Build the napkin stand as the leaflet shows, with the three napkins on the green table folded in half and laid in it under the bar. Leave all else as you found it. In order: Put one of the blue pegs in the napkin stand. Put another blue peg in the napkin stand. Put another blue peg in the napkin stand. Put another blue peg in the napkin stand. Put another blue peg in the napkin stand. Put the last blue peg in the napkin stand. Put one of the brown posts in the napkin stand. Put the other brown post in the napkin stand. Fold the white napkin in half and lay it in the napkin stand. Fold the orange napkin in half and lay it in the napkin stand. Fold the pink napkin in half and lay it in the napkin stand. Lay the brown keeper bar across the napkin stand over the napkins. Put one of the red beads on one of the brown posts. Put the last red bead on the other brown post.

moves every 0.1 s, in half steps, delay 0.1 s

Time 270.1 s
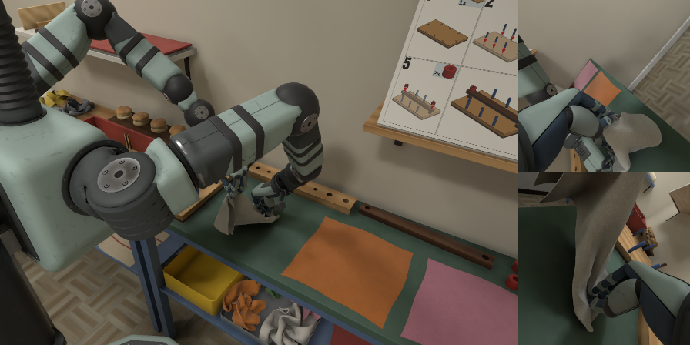C536 R506671438500600500417500555001t513525604i517539604m504540604r489538603e516566389 L487634416500600500416500555000t514461601i519454607m504456604r489462602e414543449

Rt503524491i499488494m500494497
hold
Rt503522491i496488494m501494498
Rt503522491i498486493
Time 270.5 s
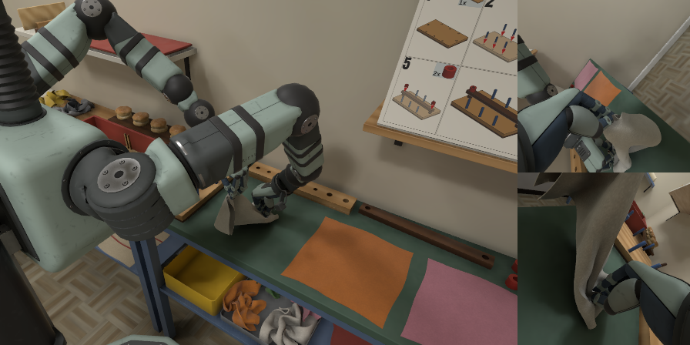C536 R506671438500600500417500555000t512529603i517539604m504538604r489538603e516566389 L487634416500600500417500555000t514461601i519454607m504456604r489462602e414543449

R497504500
Rt503523491m498493497
hold
R497502497
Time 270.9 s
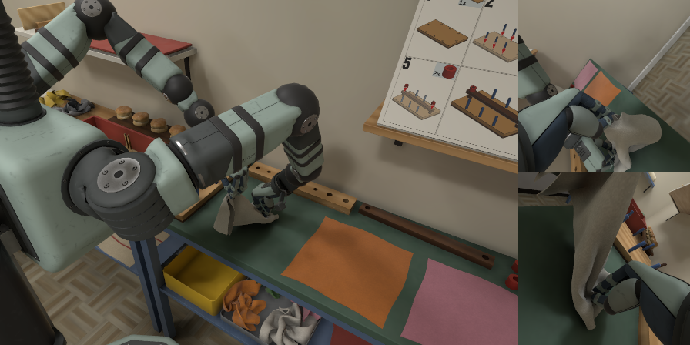C536 R506671439500600500417500555000t513529604i518538604m506538605r489538603e516566389 L487634416500600500416500555000t514461601i519454607m504456604r489462602e414543449

Rt503524490
hold
R497504497i498486492
hold
hold
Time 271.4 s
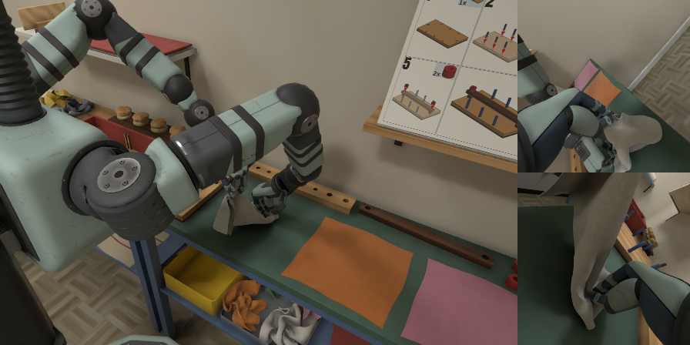C536 R506671439500600500417500555000t513529604i518539604m506538605r489538603e516566389 L487634416500600500416500555000t514461601i519454607m504456604r489462602e414543449

hold
hold
hold
R497502497
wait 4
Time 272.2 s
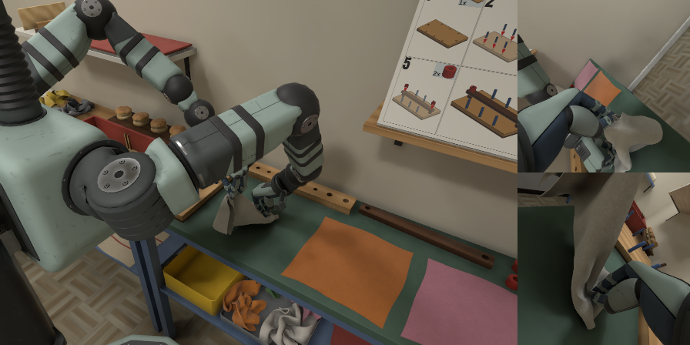C536 R506671439500600500417500555000t513529604i518539604m506538605r489538603e516566389 L487634416500600500416500555000t514461601i519454607m504456604r489462602e414543449

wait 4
R497498500 Lt504474484i496527486m500509495
R500494503 Lt503477487i496525487m500508496
R500486506 Lt503479488i496524488m500507496
R500478508 Lt503480490i496523489
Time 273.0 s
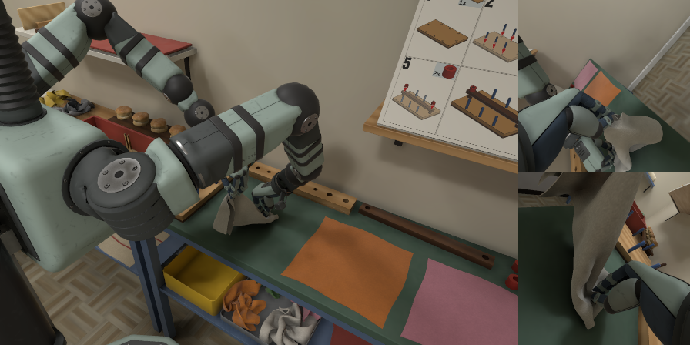C536 R506671439500600500417500555000t513530604i518539604m506538605r489538603e516565389 L487634416500600500416500555000t514461601i519454607m503456604r489462602e414543449

R501470510 Lt502482491m501506497
R504466513 Li496522490
R504462516 Lt502483491
R506456517
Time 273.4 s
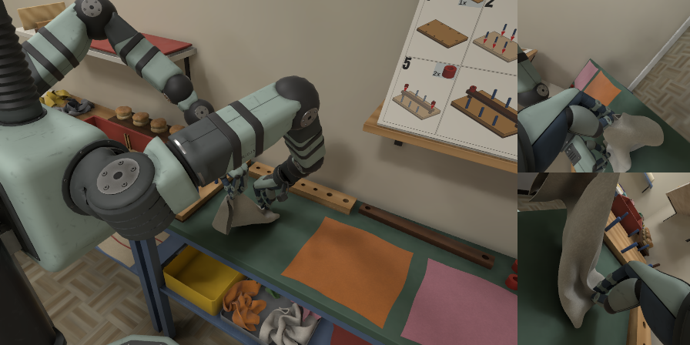C536 R507664442500600500417500555000t513530604i518539604m506538605r489538603e515561388 L487634416500600500416500555000t514461601i520454607m504456604r489462602e414543449

R506456517 Lt502483492i496522490
R504456518
R504456518 Lt502484492
R506454517
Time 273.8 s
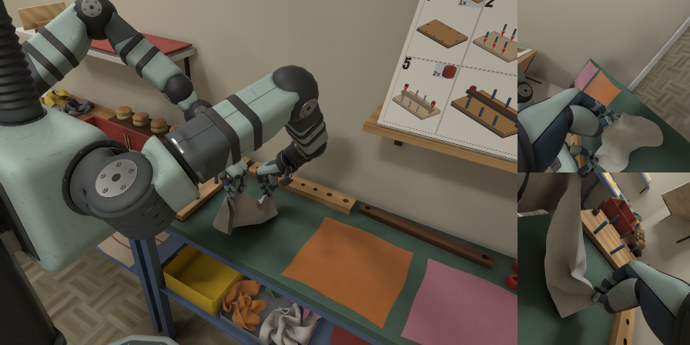C536 R509655446500600500417500555000t513530604i518539604m506538605r489538603e514556387 L487634416500600500416500555000t514461601i519453607m504456604r489462602e414543449

R506456517
R503456517
R503458517 Li496521490
R503460517
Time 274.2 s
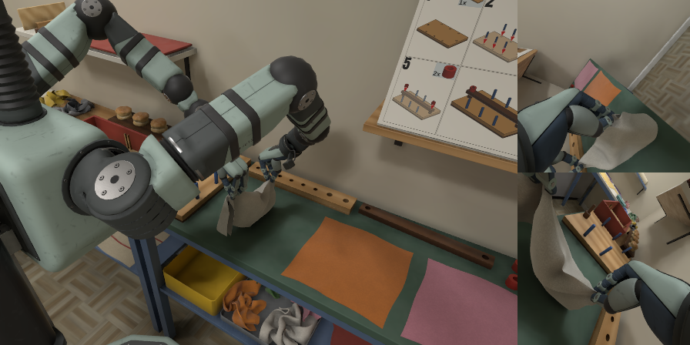C536 R510645450500600500417500555000t513530604i518539604m506538605r489538603e513553387 L487634416500600500417500555000t514461601i519453607m504456604r489462602e414543449

R503466514 Li496521491
R501468513
R501474510
R501478507
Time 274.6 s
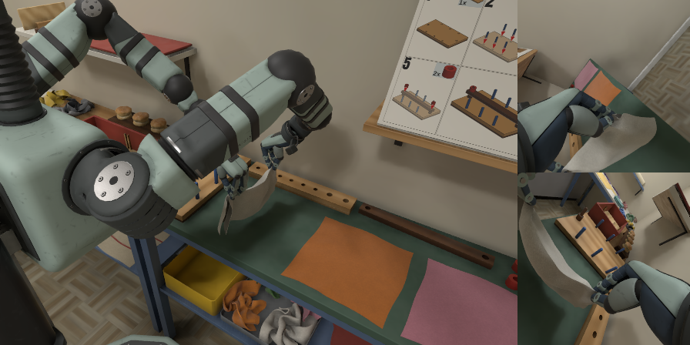C536 R512638453500600500417500555000t513530604i518539604m506538605r489538603e512551386 L487634416500600500416500555000t514461602i520454607m504456604r489462602e414543449

R499484504
R499488504
hold
hold
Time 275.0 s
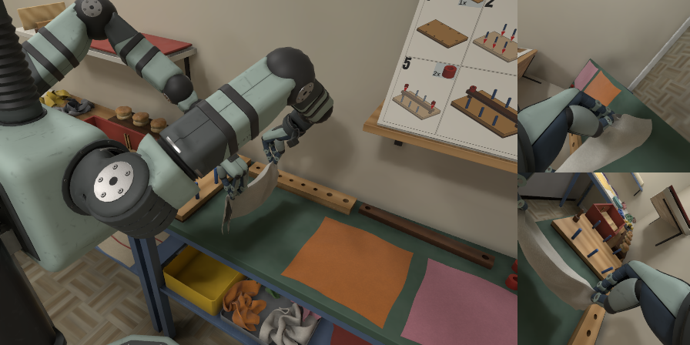C536 R512635455500600500417500555000t513530604i518539604m506538605r489538603e512550386 L487634416500600500417500555000t514461602i520454607m504456604r489462602e414543449

hold
R496498499
hold
hold
